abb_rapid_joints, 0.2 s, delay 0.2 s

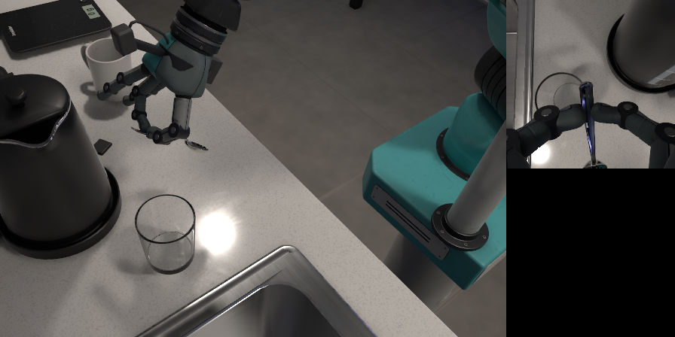R joints -64 25 94 -18 27 75, 205 569 203, -2 58 -81, 100 3 0, 3, tips 0 -11 107, 19 79 114, 0 7 110, -19 78 115. Camera -186 723 603, 51 -43 -75, -59 -80 5
MoveAbsJ [-63.8,25.1,94.3,-17.9,27.1,75.0], vmax, fine, tool0;
g_MoveTo 2.9;
Set_thumb [0.0,-11.1,106.9];
Set_index [19.3,78.8,114.4];
Set_middle [0.0,6.6,109.6];
Set_ring [-19.3,77.9,115.4];

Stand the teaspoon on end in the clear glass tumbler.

MoveAbsJ [-80.1,25.7,96.8,12.8,13.1,99.8], vmax, fine, tool0;
g_MoveTo 0.0;
Set_thumb [0.0,-7.8,104.8];
Set_index [19.3,76.3,115.9];
Set_middle [0.0,-0.9,105.1];
Set_ring [-19.3,80.4,113.3];
